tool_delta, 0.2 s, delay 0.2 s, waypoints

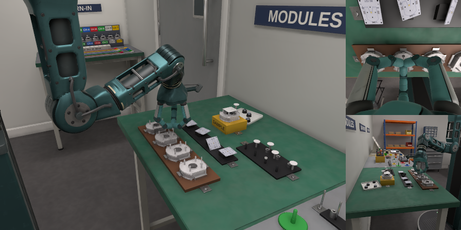R -7 375 721, 0 100 0, -9 0 -100, 0, tips 0 -7 138, 7 4 137, -8 4 138. Base. Camera 429, -1 42 91, 100 2 0

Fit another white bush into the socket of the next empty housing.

R500500510500502500500t500503499i497499499m503498499 B500500500
